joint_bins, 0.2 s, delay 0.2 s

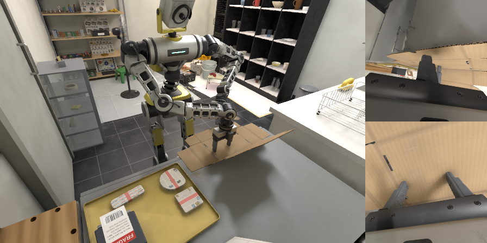R joints 52 -9 -70 59 46 -89 59, 436 85 815, 0 0 -100, -4 100 0, 84. L joints -27 68 -32 133 4 -24 33, 270 178 831, 54 -50 -68, 68 73 0, 0. Torso joints 459. Base. Camera 949 -431 1451, -72 40 -57, 47 88 2

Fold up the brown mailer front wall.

128 128 128 129 128 128 128 195 155 115 106 104 137 136 116 0 128 128 128 128
